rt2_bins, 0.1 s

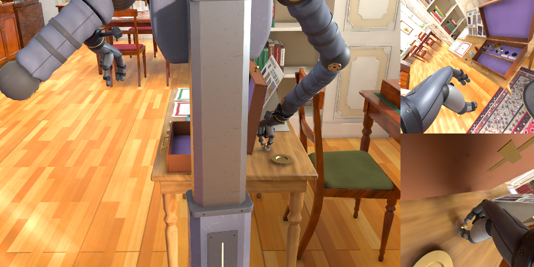R 481 -305 32, 0 0 -100, 87 50 0, 8, tips 15 30 124, 16 62 126, 7 44 74, -10 40 66, -22 39 60. L 331 268 377, 0 0 -100, -86 51 0, 52, tips 15 -13 125, 23 -81 126, 6 -80 125, -10 -40 66, -22 -39 59. Base. Camera -1038 172 742, 91 -13 -39, -14 -99 -2

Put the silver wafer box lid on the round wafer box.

0 128 128 128 128 128 128 251 128 128 128 128 126 128 128 128 128 128 128 128 128 128 128 128 128 128 128 128 128 117 128 128 128 128 128 128 128 128 128 128 128 128 128 128 128 128 128 128
